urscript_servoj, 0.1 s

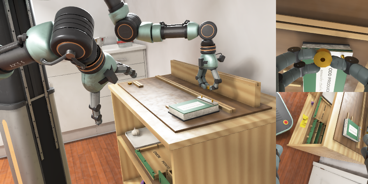R joints -16 9 119 55 -102 -57, 299 -101 210, -11 71 -70, 35 69 64, 126, tips 0 -75 146, 12 74 147, -12 74 147. L joints 12 19 76 19 -89 131, 474 375 85, -1 -1 -100, 71 -70 0, 14, tips 0 19 129, 12 -15 131, -12 -10 129. Torso joints 899. Base. Camera 594 -640 390, -38 88 -28, 93 36 -10
servoj([-0.2873, 0.1511, 2.0781, 0.9638, -1.7769, -1.0009]) # right
rq_move(0) # right
set_thumb([0.000, -0.075, 0.146]) # right
set_index([0.012, 0.074, 0.147]) # right
set_middle([-0.012, 0.074, 0.147]) # right
servoj([0.2048, 0.3326, 1.3238, 0.3368, -1.5489, 2.2797]) # left
rq_move(226) # left
set_thumb([0.000, 0.019, 0.129]) # left
set_index([0.012, -0.015, 0.131]) # left
set_middle([-0.012, -0.010, 0.129]) # left
set_torso([0.899])
set_base([0.000, 0.000, 0.0000])

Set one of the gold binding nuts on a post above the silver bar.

servoj([0.2250, 0.2741, 1.3335, 0.2744, -1.5654, 2.6015]) # left
rq_move(254) # left
set_thumb([0.000, 0.013, 0.126]) # left
set_index([0.012, -0.008, 0.127]) # left
set_middle([-0.012, -0.008, 0.128]) # left
